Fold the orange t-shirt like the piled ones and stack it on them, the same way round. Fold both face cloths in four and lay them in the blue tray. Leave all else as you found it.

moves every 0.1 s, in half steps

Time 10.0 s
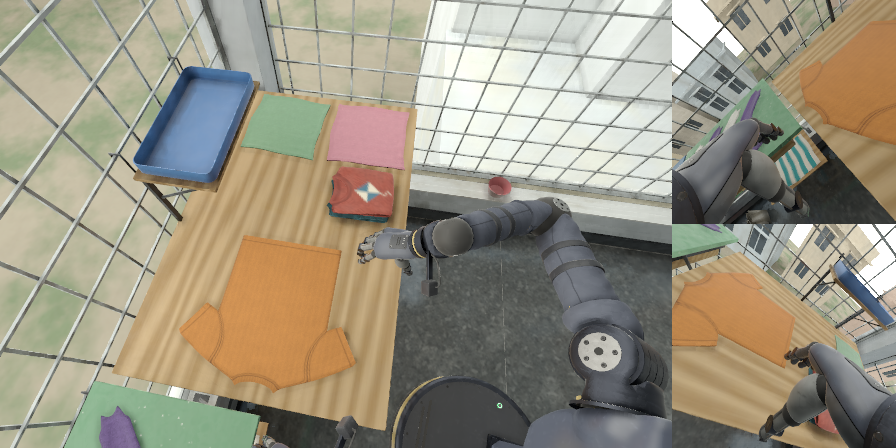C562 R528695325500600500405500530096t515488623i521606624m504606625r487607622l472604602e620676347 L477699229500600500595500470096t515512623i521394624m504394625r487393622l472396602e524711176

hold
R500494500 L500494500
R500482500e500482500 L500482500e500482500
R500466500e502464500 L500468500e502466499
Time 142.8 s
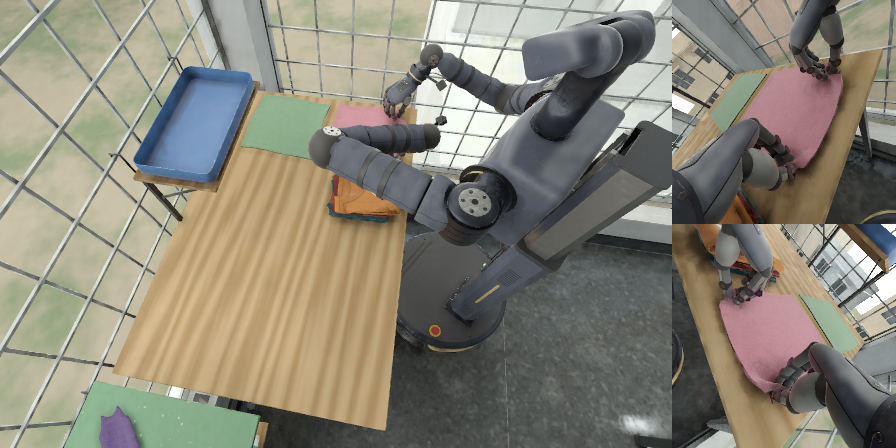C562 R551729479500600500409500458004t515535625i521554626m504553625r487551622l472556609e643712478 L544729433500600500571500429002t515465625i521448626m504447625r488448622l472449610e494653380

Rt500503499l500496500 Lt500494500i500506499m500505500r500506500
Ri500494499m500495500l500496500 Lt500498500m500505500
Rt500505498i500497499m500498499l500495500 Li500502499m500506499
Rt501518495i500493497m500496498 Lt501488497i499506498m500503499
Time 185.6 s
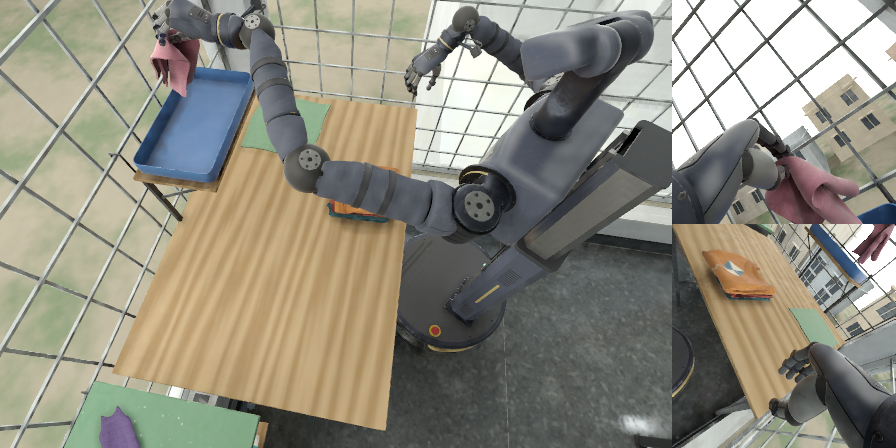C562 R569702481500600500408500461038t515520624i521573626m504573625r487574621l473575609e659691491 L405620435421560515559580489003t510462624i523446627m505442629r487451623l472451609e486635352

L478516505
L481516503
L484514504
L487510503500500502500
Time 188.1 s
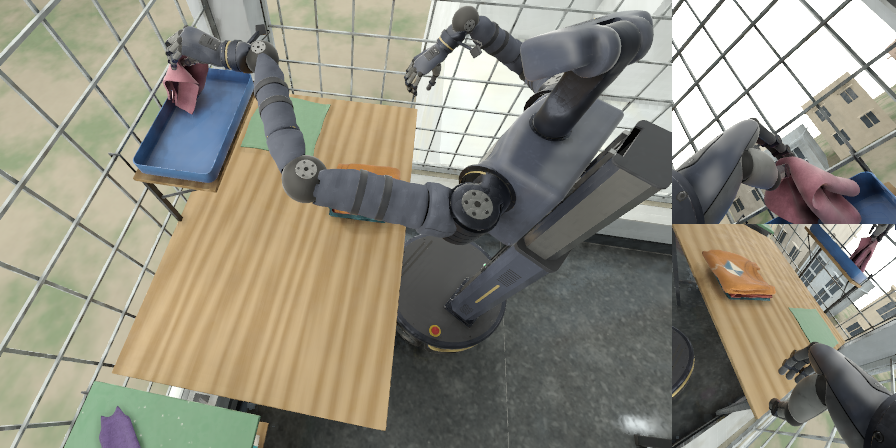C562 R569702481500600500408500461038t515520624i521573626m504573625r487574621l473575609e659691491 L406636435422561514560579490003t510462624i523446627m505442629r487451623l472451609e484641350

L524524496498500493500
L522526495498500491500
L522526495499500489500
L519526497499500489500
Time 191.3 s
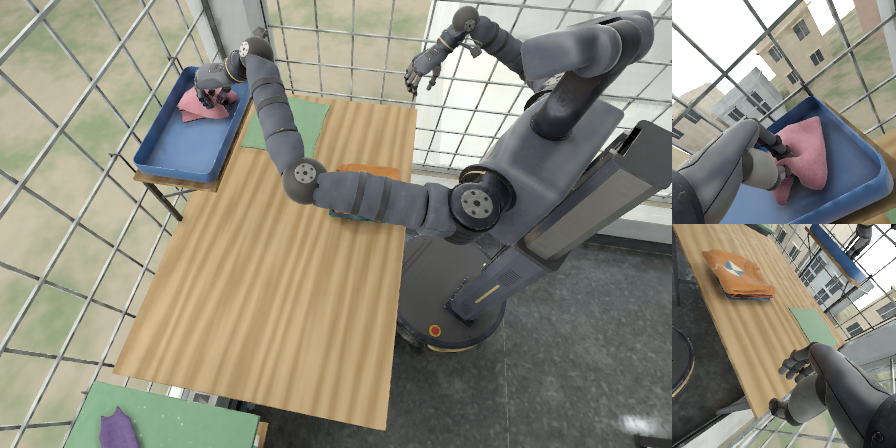C562 R569702481500600500408500461038t515520624i521573626m504573625r487574621l473575609e659691491 L418662431472596506594529483003t510464624i522447626m505444627r487452622l472451609e484643350

L500504500
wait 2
Lt508468486i497518492m499512494r500499500l500498501
Lt506485494i498504497m499502496r500493500l498492501
Lt505505500i499489500m499491498r500482500l499483501
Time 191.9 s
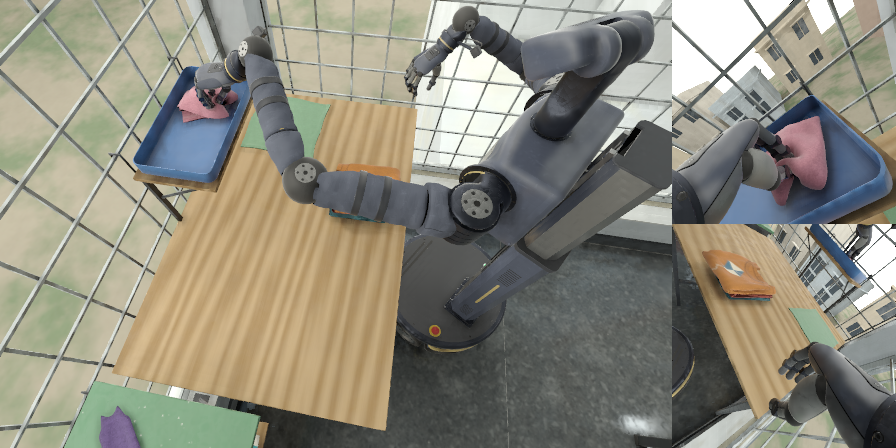C562 R569702481500600500408500461038t515520624i521573626m504573625r487574621l473575609e659691491 L418662431473596506595528483004t510464624i522447626m503443627r487450622l472449610e484643351

Lt505512500i499485500m501490498r500481500l500480500
Lt506513500i499483499m501488499r500484500l501487499
Lt504512500i499487499m500491500r500493499l501493499
Lt501504500i500490499m500493500l501497499
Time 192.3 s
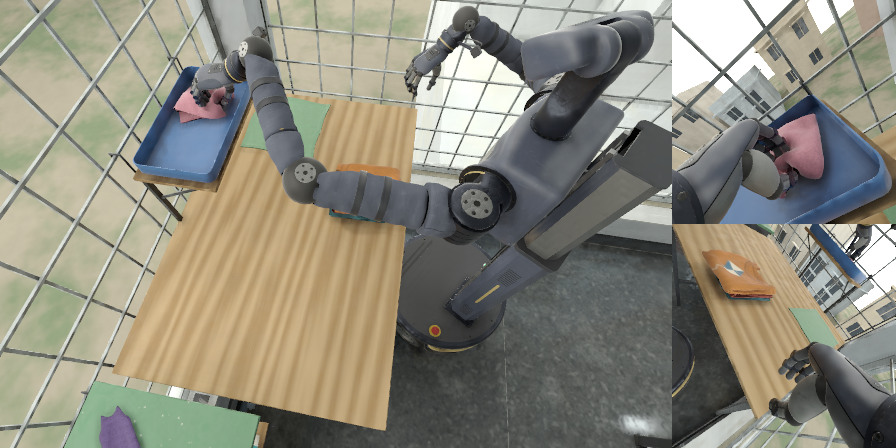C562 R569702481500600500408500461038t515520624i521573626m504573625r487574621l473575609e659691491 L418663431473596505595528483031t516476624i521430625m504430625r487430622l472430609e484643351

Lt499500500l501498500
Lt499498500i500498500
Lm500501500
Lt500499500i500501500m500503500
L500498500i500502500m500504500
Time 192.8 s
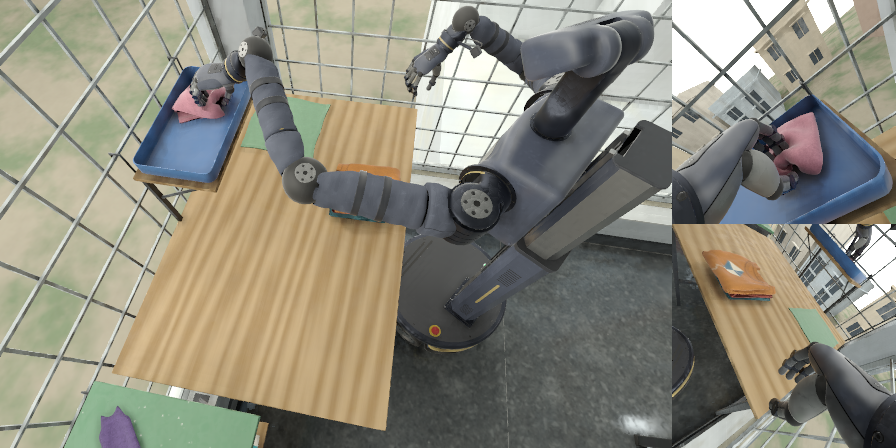C562 R569702481500600500408500461038t515520624i521573626m504573625r487574621l473575609e659691491 L418663431473596505595528483034t515476624i521426624m504428625r487430621l473428609e484643351

L500496500i500503500
L500496500i500503501m500503500
L500494500499500498500i501503501
L500492500499500496500i501503501
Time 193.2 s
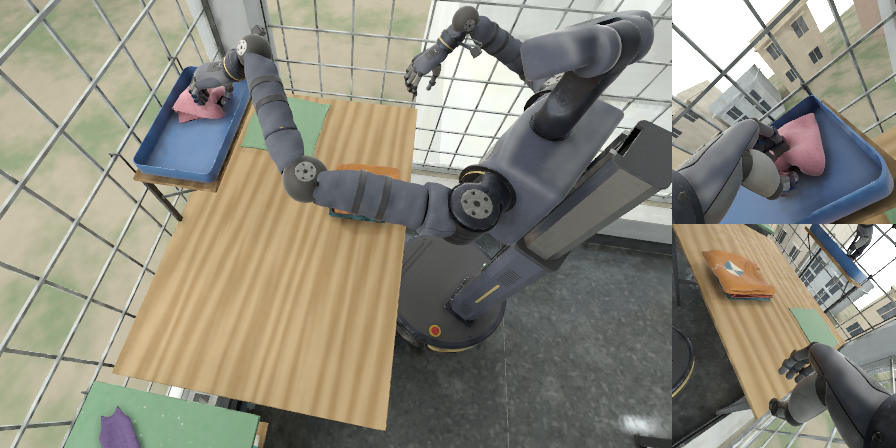C562 R569702481500600500408500461038t515520624i521573626m504573625r487574621l473575609e659691491 L418661431474596505595526483031t515476624i521430625m504431625r487430621l473428609e484643351

L500488500499500496500
L500486500i500501500m500499500
L500482500m500499500
L502480499
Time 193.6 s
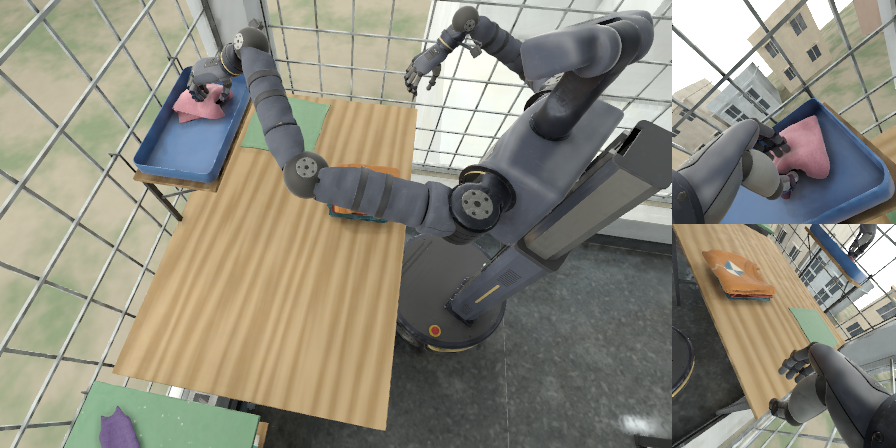C562 R569702481500600500408500461038t515520624i521573626m504573625r487574621l473575609e659691491 L418658431476597505595525483030t515476624i521431626m504431625r487430621l473428609e485641353

L502476499
L504472499
L504472499500500502500
L504474499
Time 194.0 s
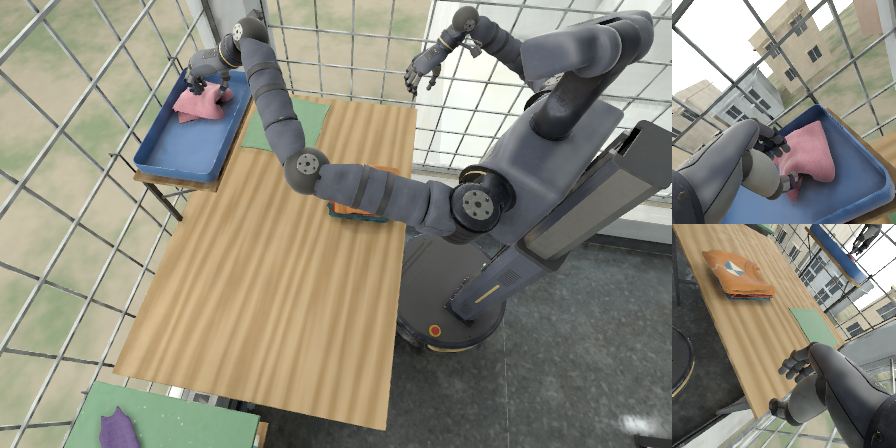C562 R569702481500600500408500461038t515520624i521573626m504573625r487574621l473575609e659691491 L419653431475597504595526483030t515476624i521431626m504430625r487430621l473428609e485639354

L504478499501500502500
L504480499501500504500
L502486499
hold
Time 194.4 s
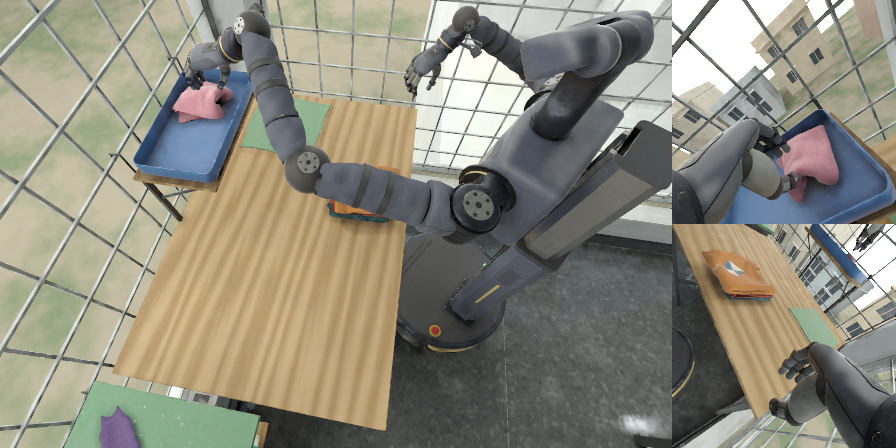C562 R569701481500600500408500461038t515520624i521573626m504573625r487574621l473575609e659691491 L420649431473596505595528483030t515476624i521431626m504430625r487430621l473428609e486637353

hold
L500500500
hold
Lt500509500i500491500m500491500r500491500l500491500
L502498499501500502500t500517500i500482500m500484500r500483501l500482500
L502496499501500504500t500524500i500475500m500480501r501482501l500477497
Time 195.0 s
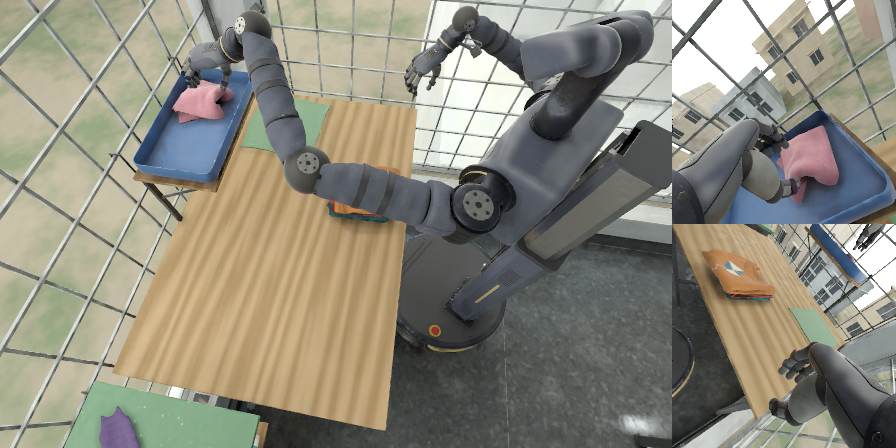C562 R569702481500600500408500461038t515520624i521573626m504573625r487574621l473575609e659691491 L420649431472596505594529483053t515487624i521419626m504419625r487419622l472415610e485637353

L503496497500500506500t500521500i500480500m500481500r500481500l500483496
L504498499502500507500t500513500m500487500r500487499
L504498499502500507500l500496498e499494487
L502498499502500509500e497498487
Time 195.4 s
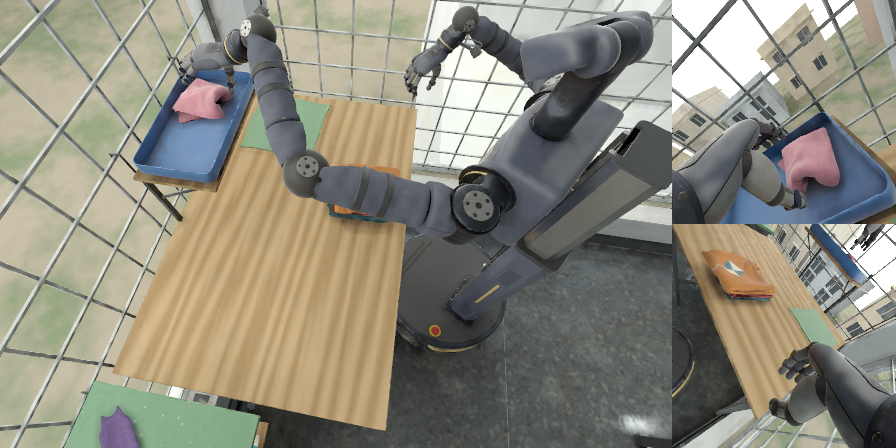C562 R569702481500600500408500461038t515520624i521573626m504573625r487574621l473575609e659691491 L420648430467594506593534483085t515504624i521403626m504403625r487403621l473404606e485637351

L503498497502500509500m500499500
L503500497502500509500
L500502498501500511500
L498504500501500511500
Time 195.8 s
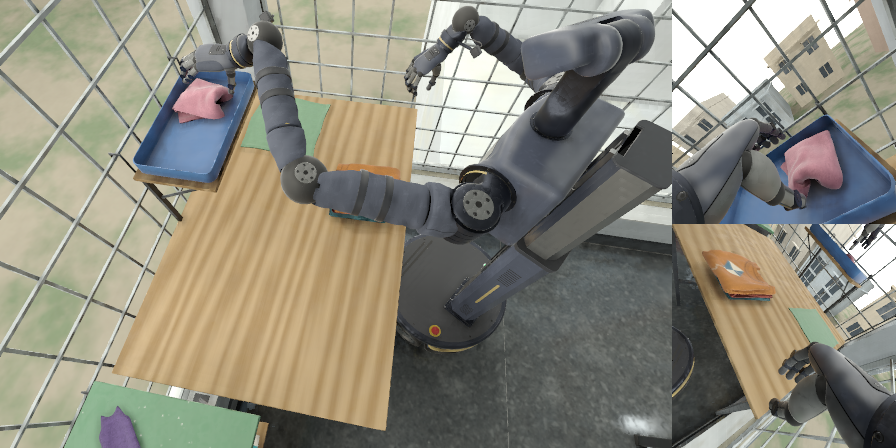C562 R569702481500600500408500461038t515520624i521573626m504573625r487574621l473575609e659691491 L420648430460591507590541484086t515504624i521403626m504403625r487403621l473405607e484638348

L496508501501500511500
L494510500503500513500
L491516502503500511500
L489518501502500509500
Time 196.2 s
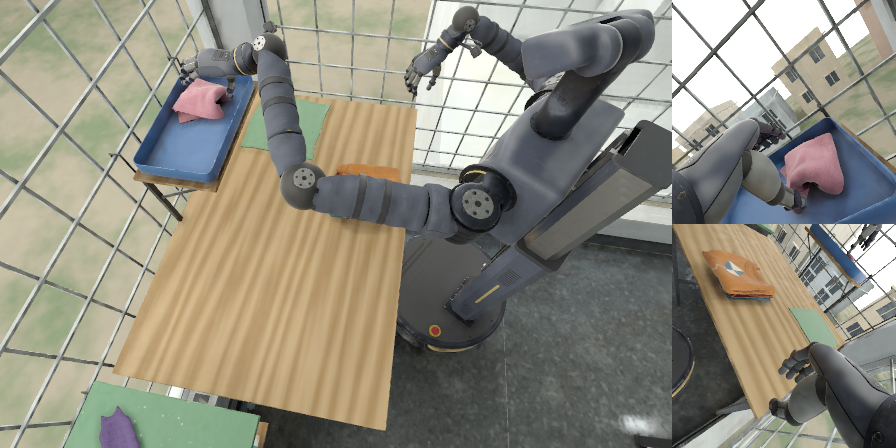C562 R569701481500600500408500461038t515520624i521573626m504573625r487574621l473575609e659691491 L419651430452587509586549485086t515504624i521403626m504403625r487403621l473405607e484641346

L487518503
L487518503
L487520503
L487520503
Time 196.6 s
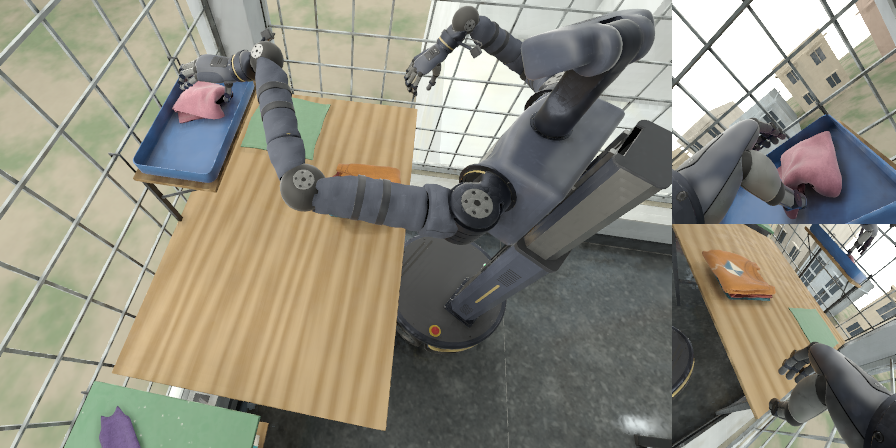C562 R569702481500600500408500461038t515520624i521573626m504573625r487574621l473575609e659691491 L416655431451587509585550485086t515504624i521403626m504403625r487403621l473405607e483643346

L487518503
L487518503
L489518501
L491514502
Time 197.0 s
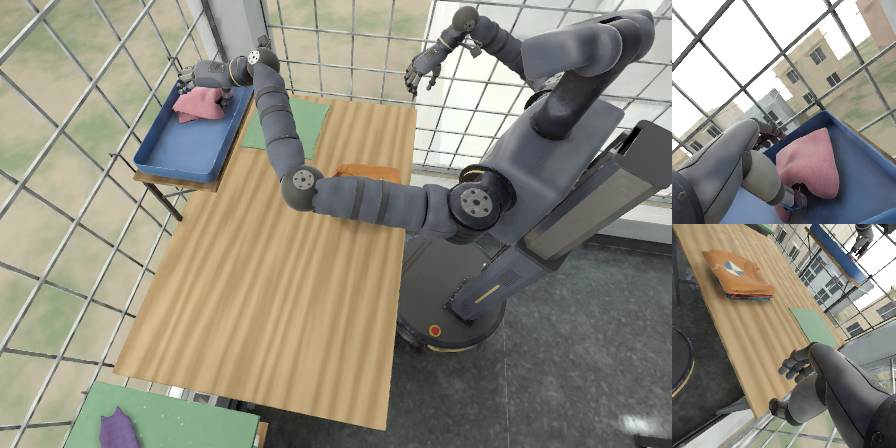C562 R569702481500600500408500461038t515520624i521573626m504573625r487574621l473575609e659691491 L413659432451587509585550485086t515504624i521403626m504403625r487403621l473405607e483645347

L491512502
L493508504
L498504508e502492507
L503502511e502494509
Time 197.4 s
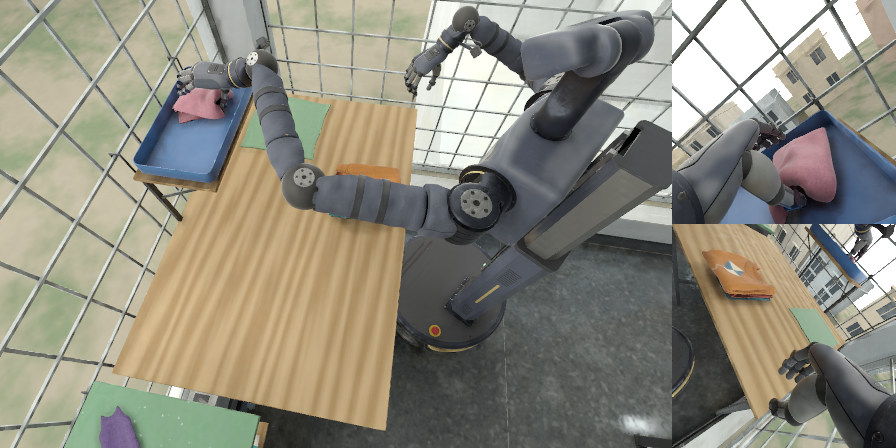C562 R569702481500600500408500461038t515520624i521573626m504573625r487574621l473575609e659691491 L412660433451587509585550485085t514503624i521403626m504403625r487403621l473405607e483645349

L503500513e503496513
L502500515e502500515
L504500517e502502517
L503500521e503500519
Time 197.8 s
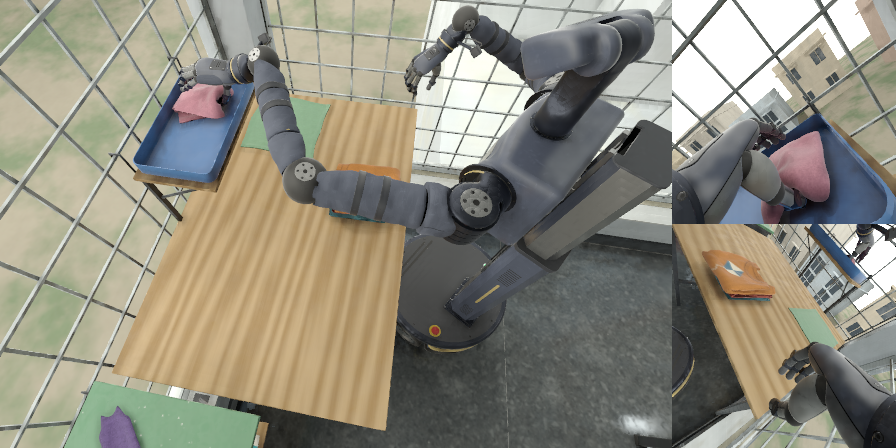C562 R569701481500600500408500461038t515520624i521573626m504573625r487574621l473575609e659691491 L413660436451587509585550485085t515503624i521403626m504403625r487403621l473405607e484645352

L503500519e505496520
L505500520
R500500500 L505500522
L501500519t501501500
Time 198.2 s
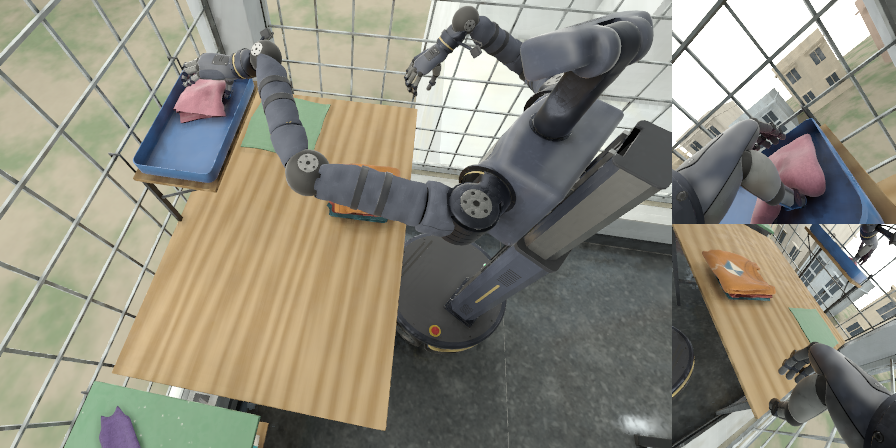C562 R569702481500600500408500461038t515520624i521573626m504573625r487574621l473575609e659691491 L414660441451587509585550485085t515503625i521403626m504403625r487403621l473405607e485644356

L502500517
L503500513
L503502513
L502502509
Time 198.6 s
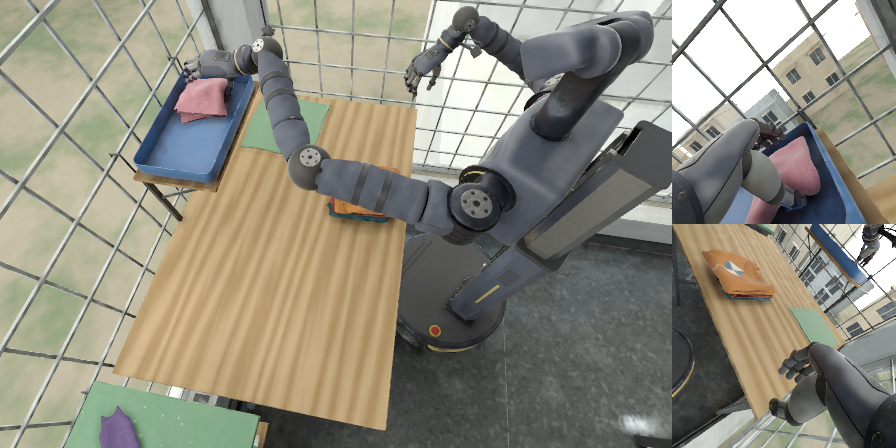C562 R569702481500600500408500461038t515520624i521573626m504573625r487574621l473575609e659691491 L414660444451587509585550485085t515504625i521403626m504403625r487403621l473405607e486644360

hold
hold
hold
L499500496
L498500491
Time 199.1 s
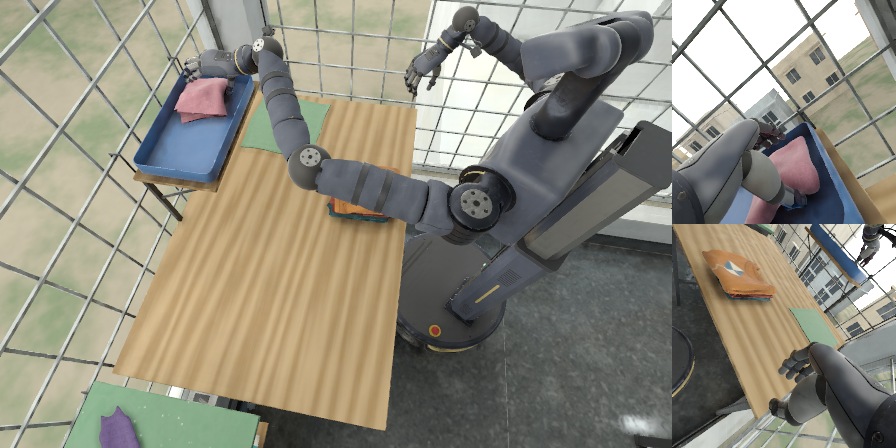C562 R569702481500600500408500461038t515520624i521573626m504573625r487574621l473575609e659691491 L414660443451587509585550485085t516503625i521403626m504403625r487403621l473405607e486644360

L495500486
L494500482
L497500481
L497500479t499501499
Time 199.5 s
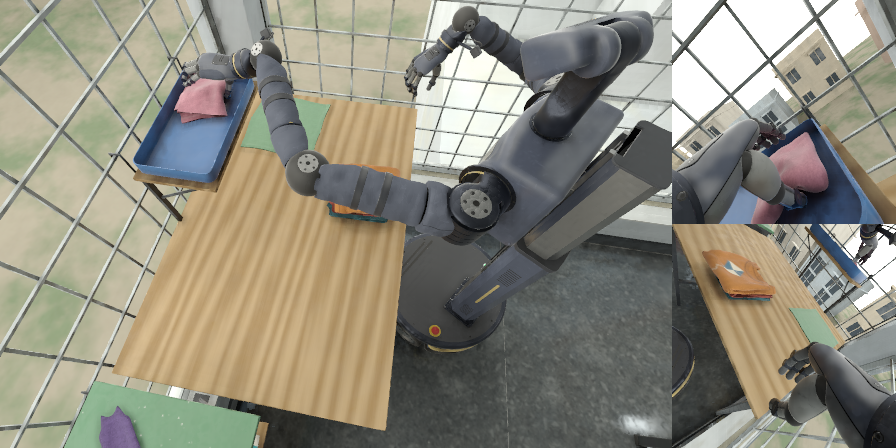C562 R569702481500600500408500461038t515520624i521573626m504573625r487574621l473575609e659691491 L413660440451587509585550485085t516504625i521403626m504403625r487403621l473405607e485645356

L496500476
L496500476
L494500474
L496500474
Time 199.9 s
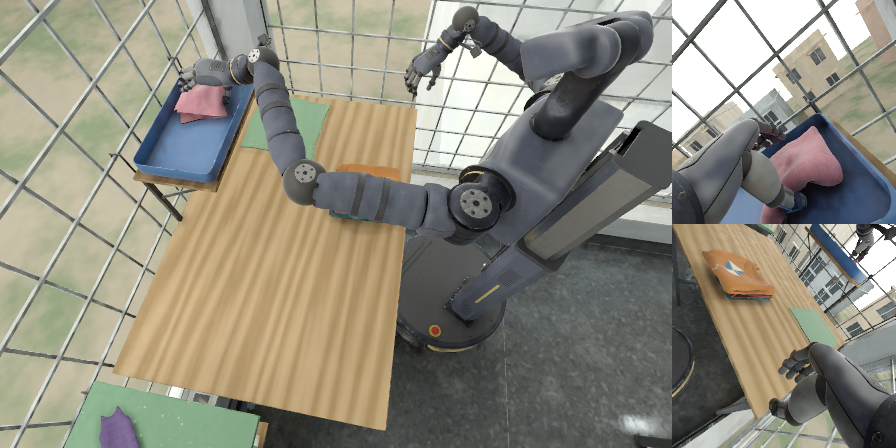C562 R569702481500600500408500461038t515520624i521573626m504573625r487574621l473575609e659691491 L412660434451587509585550485086t515504624i521403626m504403625r487403621l473405607e484645351

L497500472
L496500474
L494500474
L496500474t499500501
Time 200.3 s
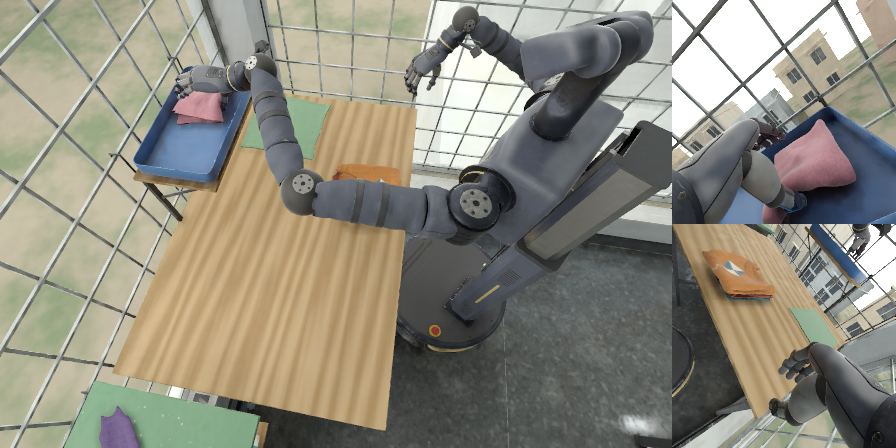C562 R569702481500600500408500461038t515520624i521573626m504573625r487574621l473575609e659691491 L411660429451587509585550485086t515504624i521403626m504403625r487403621l473405607e483646346

L496500474
L496502474
L498502477t499499500
L498502477e500494475
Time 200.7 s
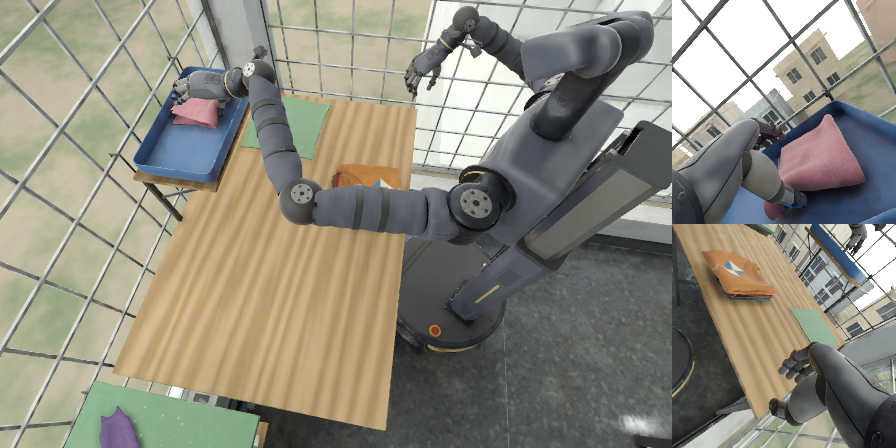C562 R569702481500600500408500461038t515520624i521573626m504573625r487574621l473575609e659691491 L411660424451587509585550485085t515503625i521403626m504403625r487403621l473405607e483646340

L497502481
L496500483
L498500485t499501500
L499500489
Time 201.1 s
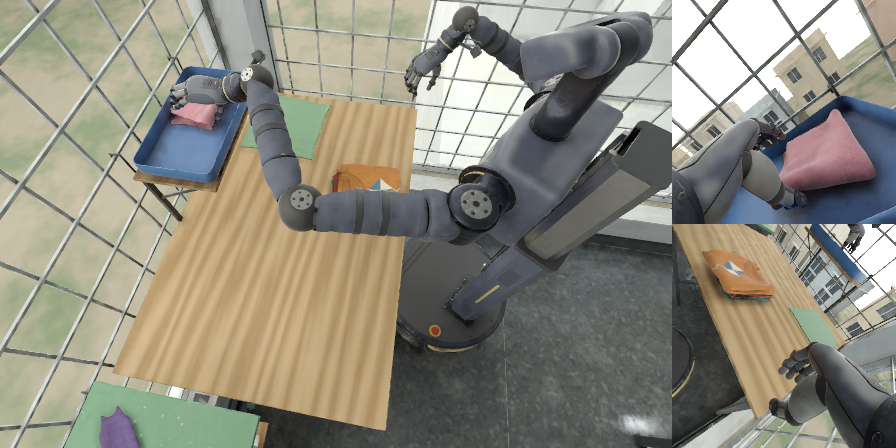C562 R569702481500600500408500461038t515520624i521573626m504573625r487574621l473575609e659692491 L410660420451587509585550485085t515503625i521403626m504403625r487403621l473405607e483646337

L500500494t500502500
Lt500502499
hold
hold
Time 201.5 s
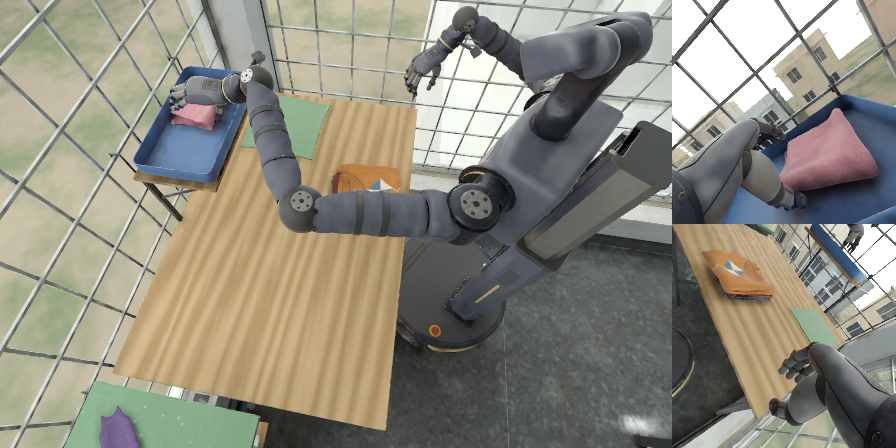C562 R569702481500600500408500461038t515520624i521573626m504573625r487574621l473575609e659692491 L410660419451587509585550485086t515504624i521403626m504403625r487403621l473405607e483646336

L501502496
L502500490
L504500485
L503500482
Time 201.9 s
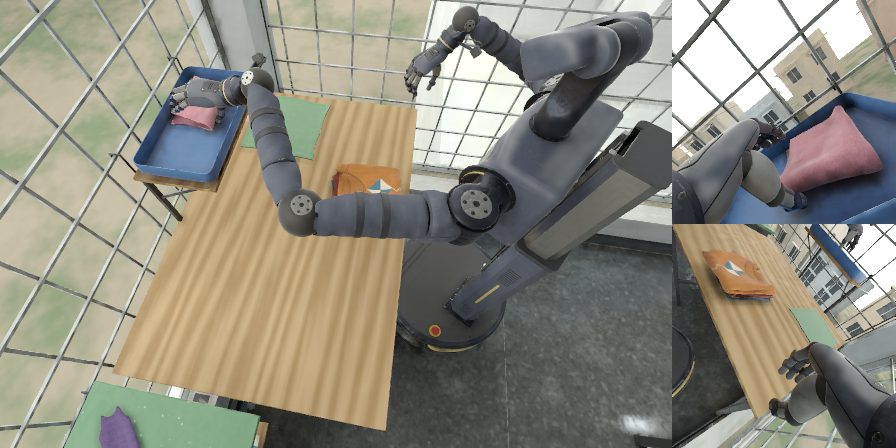C562 R569702481500600500408500461038t515520624i521573626m504573625r487574621l473575609e659692491 L411660417451587509585550485086t515504624i521403626m504403625r487403621l473405607e483646334

L503500480
L502500478
L500502477
L496502474t499500500
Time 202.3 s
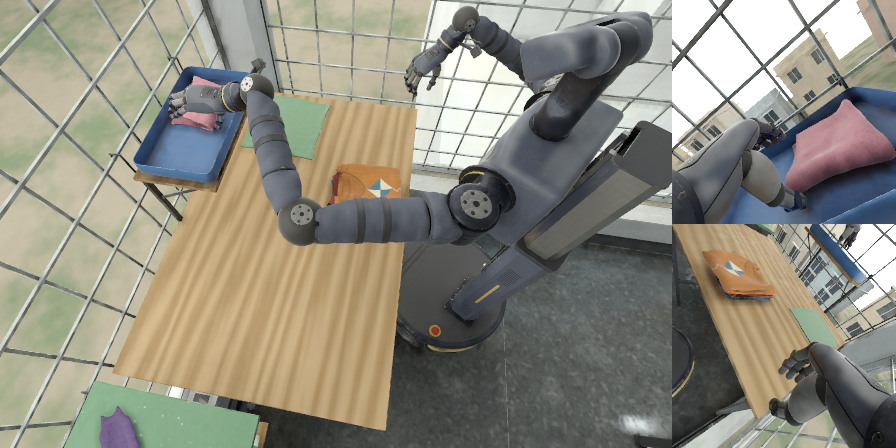C562 R569702481500600500408500461038t515520624i521573626m504573625r487574621l473575609e659692491 L411660412451587509585550485086t515504624i521403626m504403625r487403621l473405607e483647329

L494502476
L490502473
L487500472
L483500471
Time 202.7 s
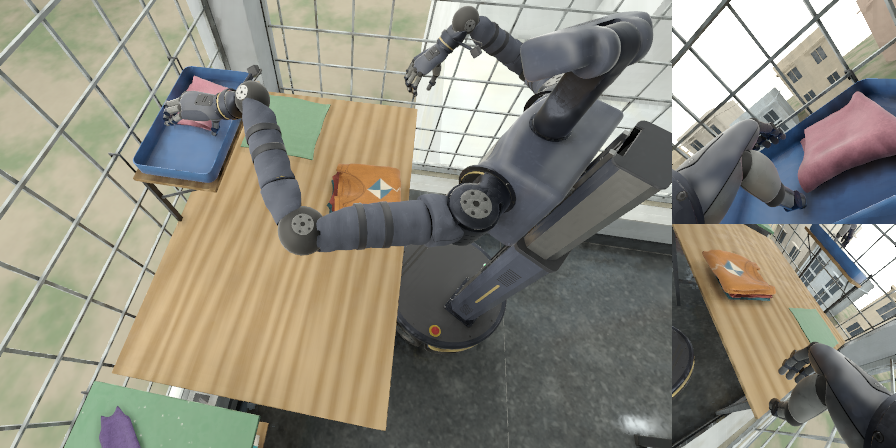C562 R569702481500600500408500461038t515520624i521573626m504573625r487574621l473575609e659692491 L409660407451587509585550485086t515504624i521403626m504403625r487403621l473405607e483647325

L482500475
L482500481
L480500491t499500501
L478500498
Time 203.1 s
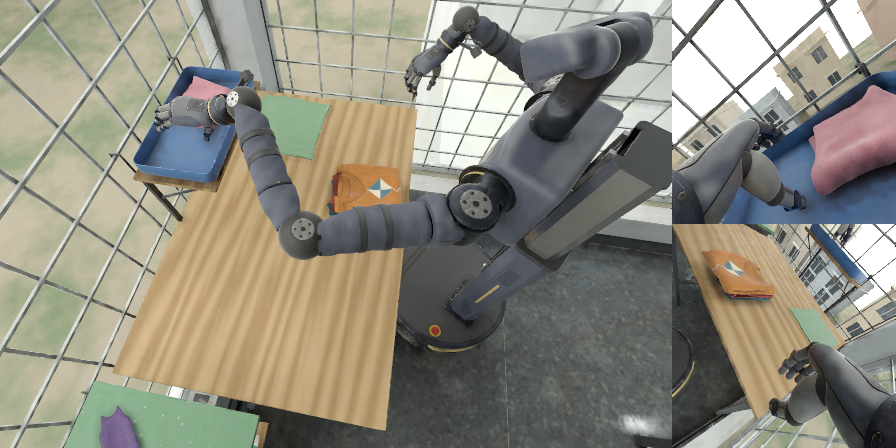C562 R569702481500600500408500461038t515520624i521573626m504573625r487574621l473575609e659692491 L405660403451587509586550485086t514505625i521403626m504403625r487403621l473405607e484648323

L474502504
L472502505
L474502504t500499500
L480502505e499494510
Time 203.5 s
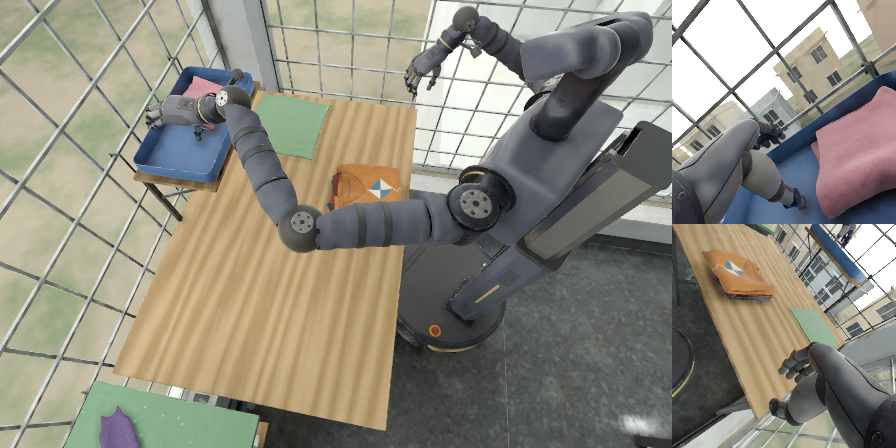C562 R569702481500600500408500461038t515520624i521573626m504573625r487574621l473575609e659692491 L400660404452587509586549485086t514504625i521403626m504403625r487403621l473405607e483648326

L487502509
L494502515t501500499
L498502516
L500502515
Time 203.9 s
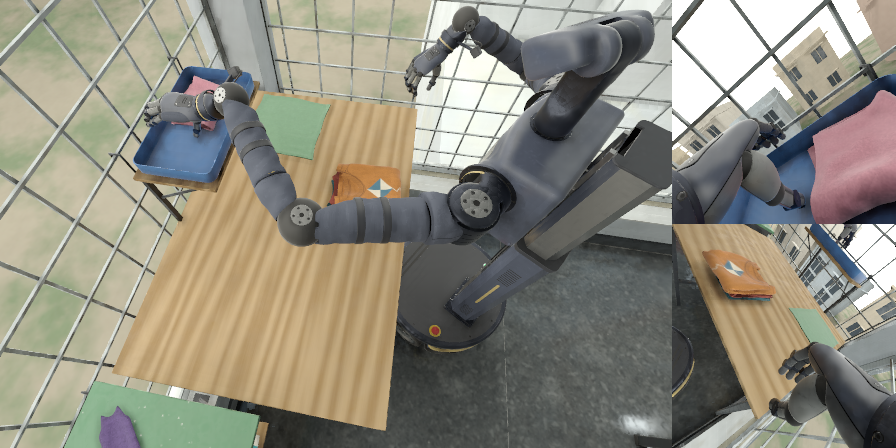C562 R569702481500600500408500461038t515520624i521573626m504573625r487574621l473575609e659691491 L398660407451587509586549485085t514503624i521403626m504403625r487403621l473404607e483647329

L501500513t502501500
L501500511t502501500
L501500513t502501500
L502500515
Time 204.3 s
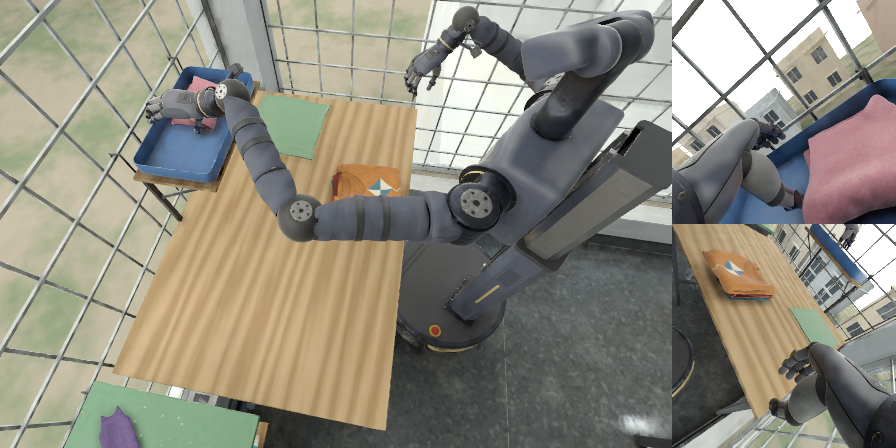C562 R569702481500600500408500461038t515520624i521573626m504573625r487574621l473575609e659691491 L399660410451587509585550485085t515503624i521403626m504403625r487403621l473404607e483647331

L504500516
L502500515t501501500
L502500515
L502500515
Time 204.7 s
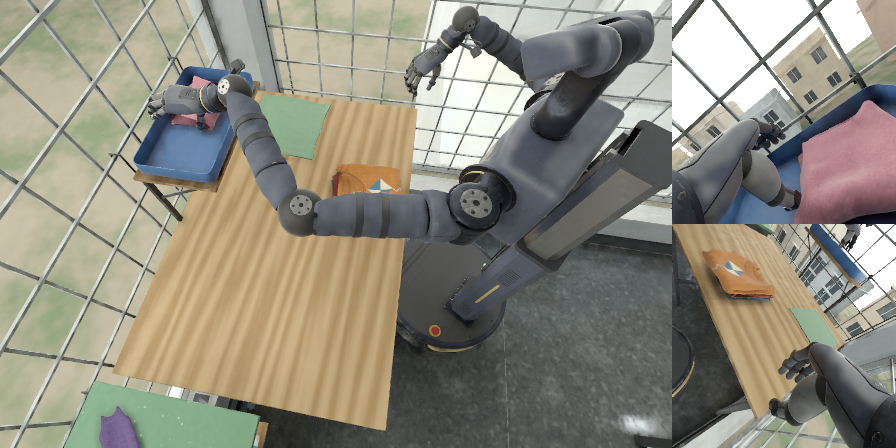C562 R569702481500600500408500461038t515520624i521573626m504573625r487574621l473575609e659691491 L399660413451587509585550485085t515504624i521403626m504403625r487403621l473404607e482646334

L503500513
L502500509
L501496496
L503490482
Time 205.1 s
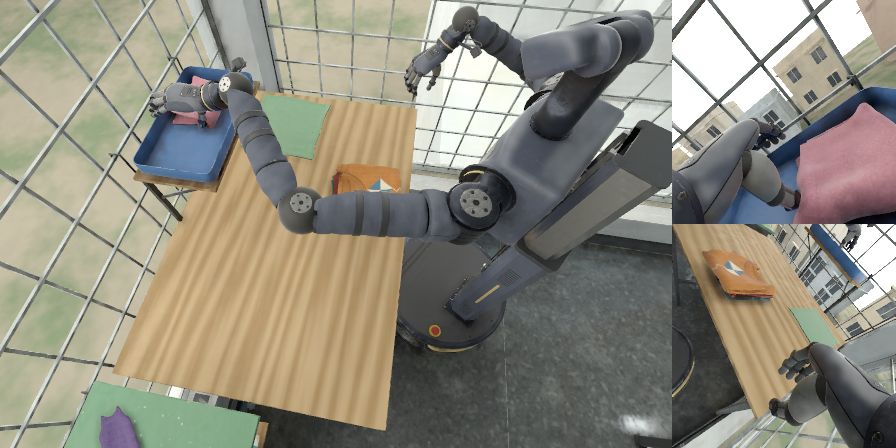C562 R569702481500600500408500461038t515520624i521573626m504573625r487574621l473575609e659691491 L400660413451587509585550485086t516504624i521403626m504403625r487403621l473404607e482646335

L507480479t499500500
L513472481
L516464486
L517456490
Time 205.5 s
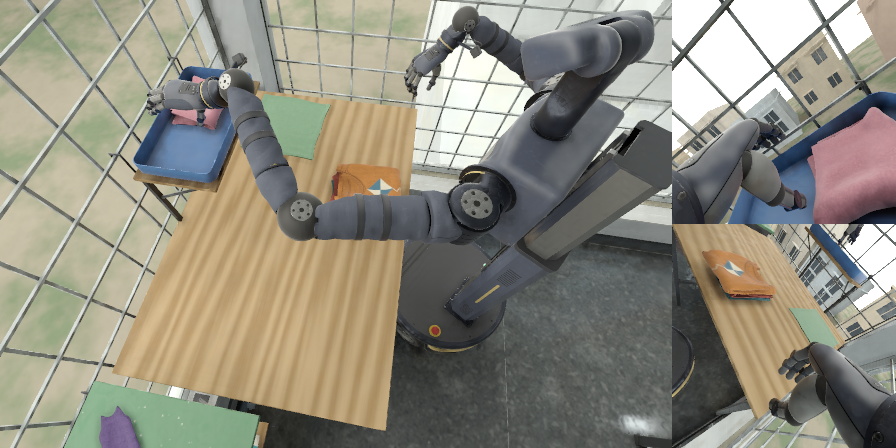C562 R569702481500600500408500461038t515520624i521573626m504573625r487574621l473575609e659691491 L403653410451587509585550485086t515504624i521403626m504403625r487403621l473404607e483645331

L519454488e502476490
L523454489
L529462491
L533470494499500498500
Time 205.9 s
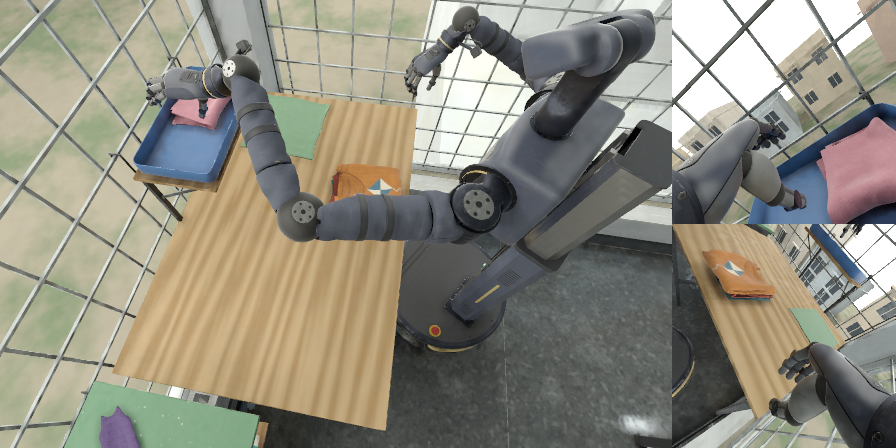C562 R569702481500600500408500461038t515520624i521573626m504573625r487574621l473575609e659691491 L408644408451587509585550485086t515504624i521403626m504403625r487403621l473404607e483641329

L536474497499500496500
L537478499500500494500
L537482501500500494500
L534486503497500495500
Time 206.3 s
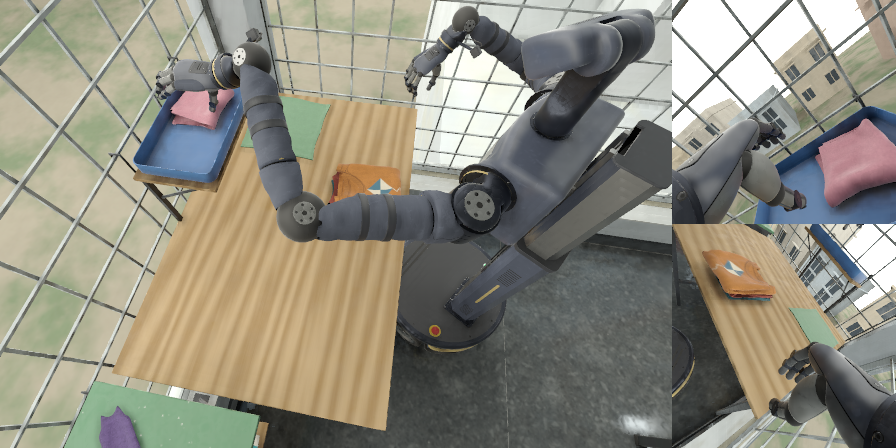C562 R569702481500600500408500461038t515520624i521573626m504573625r487574621l473575609e659691491 L416640407454589509587546485086t515504624i521403626m504403625r487403621l473404607e484639328

L530492504497500495500
L524496504499500496500
L512498501
L504498501500500498500
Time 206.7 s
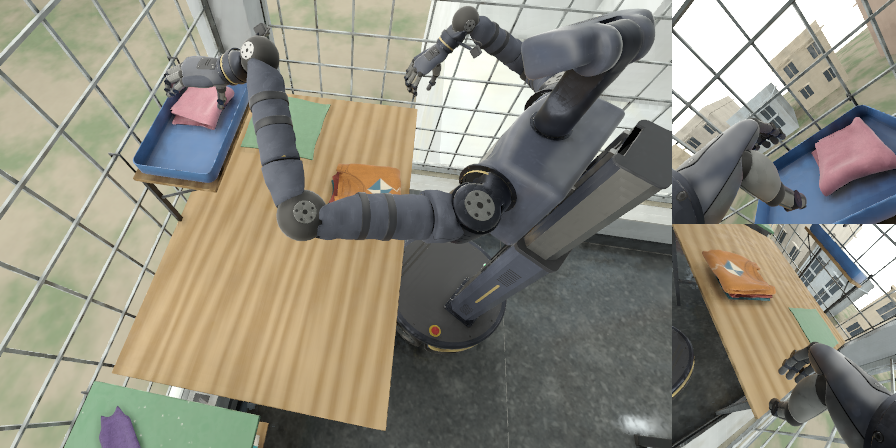C562 R569702481500600500408500461038t515520624i521573626m504573625r487574621l473575609e659691491 L420639408456590508588544484086t515504624i521403626m504403625r487403621l473404607e484638328

hold
L500500500
Ri500501500m500501500l500501500 L502500500t500495500i500503500m500504500r500505500l500504502
R494500500 L511500499499502498500t500487500i500510500m500512500r500513500l500512503
R487500501 L523500500i500510500r500513500l500512502
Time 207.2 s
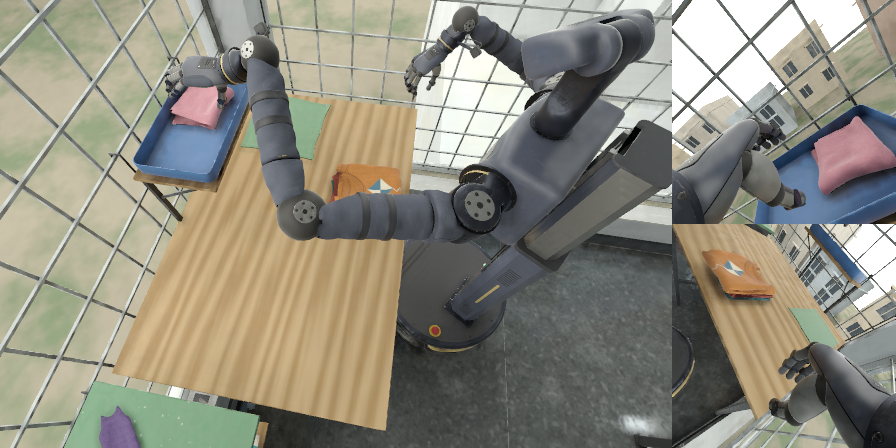C562 R568702481500600500408500461038t515520624i521574626m504574626r487574621l473576609e658691491 L421639408458590508589543484077t515499624i521407626m504407626r487408621l473409609e484638328

R482500499500502500500 L529500501499502496500t500488500i500510500m500512500r500513500l499512500
R477500500 L533502500499504496500t500489500i500510500m500512500r500512500l499506499
R475500502500502500500 L539502502500504494500t500489500i500510500m500511500r500505500l499501499e503494488
R473500499500502500500 L543504503500506494500t500497500i500509500m500505500r500505500l500503500e504490491
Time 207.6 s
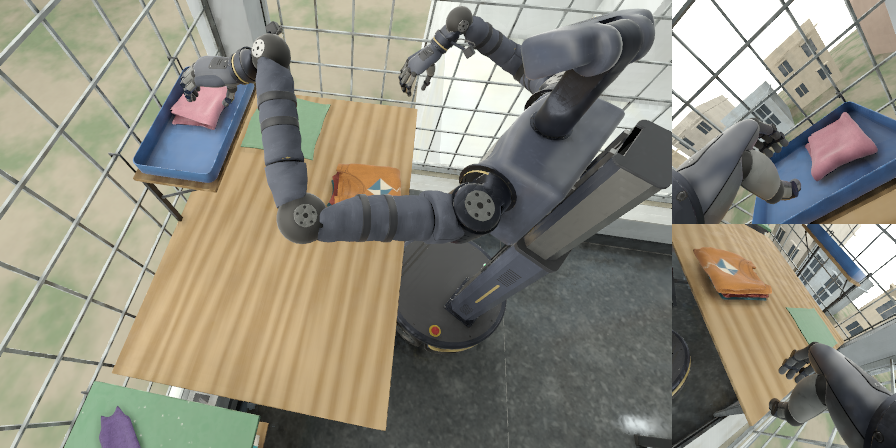C562 R563702481500600500407500462039t515520624i521574626m504574626r487574621l473576609e653692491 L429639408461592509590540481048t515484624i521420626m504423626r487423621l472421609e484637326

R471500501500504500500 L547504504498506493500t500497500m500503500
R467500502 L548506504498506491500t500501500i500502500
R465500501500502502500 L548508504498506491500t500494499i500504499m500503499
R463502501500504502500 L548510504498506491500t500498500i500501500m500501500
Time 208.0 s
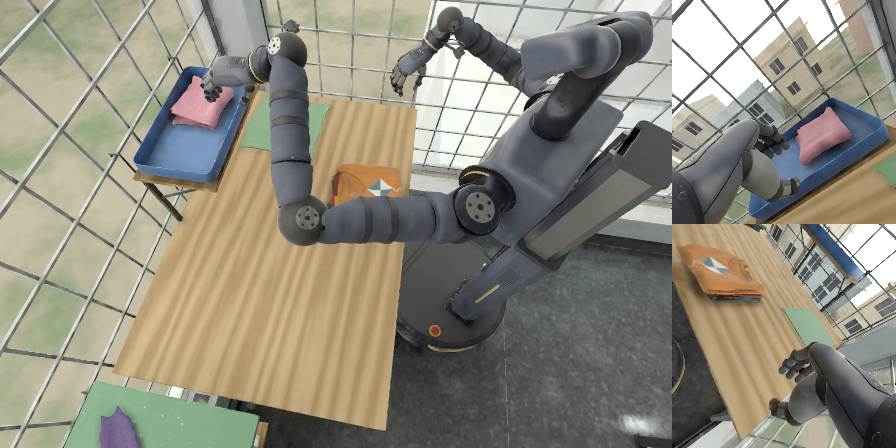C562 R556702481500600500407500464039t515520624i521574626m504574626r487574621l473576609e646693492 L439641409466594509591535477041t515482624i521426626m504426625r487425621l472424609e485636325

R463504501500504500500 L548510506498508491500t500496500i500503500m500501500
R460502502 L549514509496508491500t500500501i500499500m500499500
R458502502500504500500 L547516510496508491500
R458504502 L542516513496508491500t500501500
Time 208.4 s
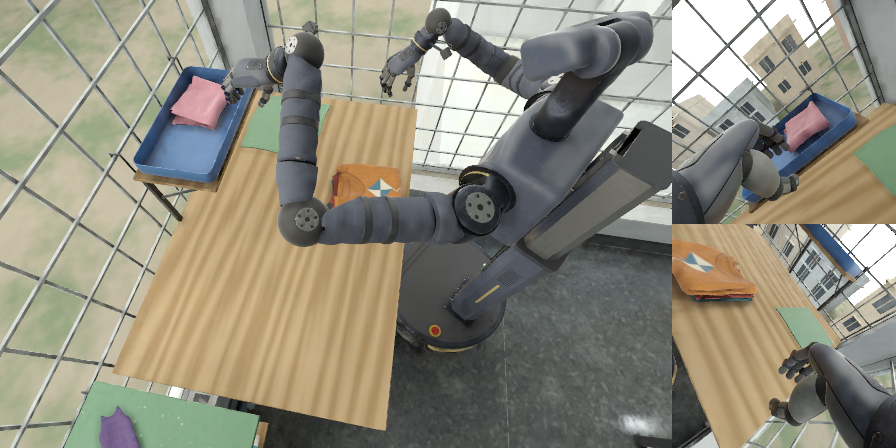C562 R548702482500600500406500467039t515520624i521574626m504574626r487574621l473576609e637694492 L450644411472596509591529471038t515480625i521427625m504426625r487425621l472424609e485637325

R456504501502504500500 L540518514496508491500
R454504503502504500500 L539524516496508491500
R454504503 L536532520497510489500
R454504503500504502500 L534540521497510489500
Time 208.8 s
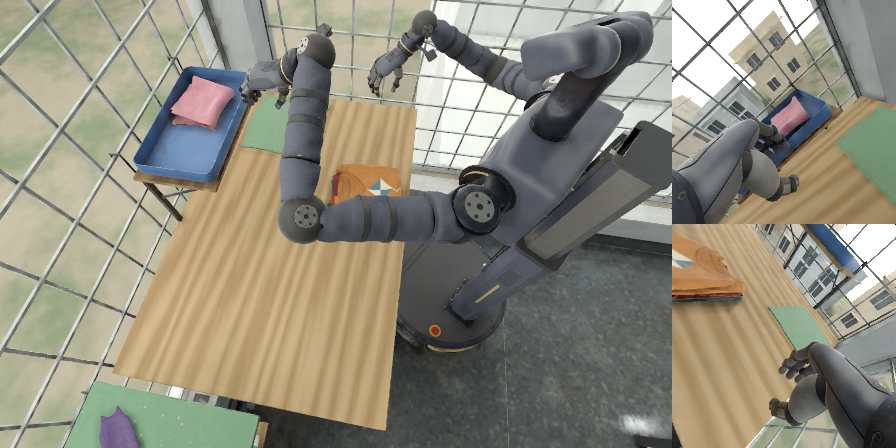C562 R538703482501600500405501469039t515520624i521574626m504574626r487574621l473576609e628694491 L459649414480598508591522464039t515480624i521426625m504426625r487425621l472424609e484638327

R454504503 L533548523496510491500e497510505
R454504503500504500500 L533552523496510491500e497510505
R454504503 L533558523496510491500
R454508503502504500500 L529562524496512491500
